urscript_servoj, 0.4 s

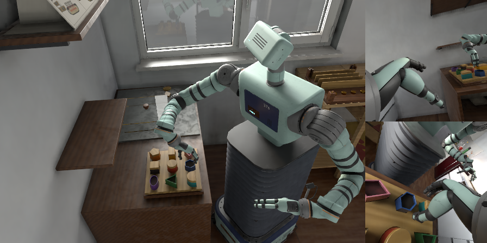R joints 47 45 -36 105 132 -114 -34, 401 -135 112, 1 0 -100, -62 78 -1, 54, tips 13 6 104, 20 72 105, 5 73 105. L joints -25 19 24 136 117 -67 -8, 309 248 163, 27 -74 -62, -84 14 -53, 81, tips 13 10 103, 18 -89 104, 3 -90 105. Torso joints 203. Base. Camera 815 569 1005, -38 -67 -63, -84 53 -6
servoj([0.8286, 0.7781, -0.6287, 1.8258, 2.3051, -1.9939, -0.5993]) # right
rq_move(83) # right
set_thumb([0.013, 0.006, 0.104]) # right
set_index([0.020, 0.072, 0.105]) # right
set_middle([0.005, 0.073, 0.105]) # right
servoj([-0.4288, 0.3393, 0.4230, 2.3678, 2.0408, -1.1707, -0.1325]) # left
rq_move(0) # left
set_thumb([0.013, 0.010, 0.103]) # left
set_index([0.018, -0.089, 0.104]) # left
set_middle([0.003, -0.090, 0.105]) # left
set_torso([0.203])
set_base([0.000, 0.000, 0.0000])

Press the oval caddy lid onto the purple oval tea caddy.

servoj([0.4249, 1.0420, -0.3022, 2.0903, 2.1671, -1.7078, -0.4748]) # right
rq_move(85) # right
set_thumb([0.013, 0.007, 0.104]) # right
set_index([0.020, 0.073, 0.105]) # right
set_middle([0.005, 0.073, 0.106]) # right
servoj([-0.4274, 0.3415, 0.4238, 2.3704, 2.0380, -1.1692, -0.1277]) # left
set_torso([0.202])
set_base([0.000, 0.000, 0.0001])
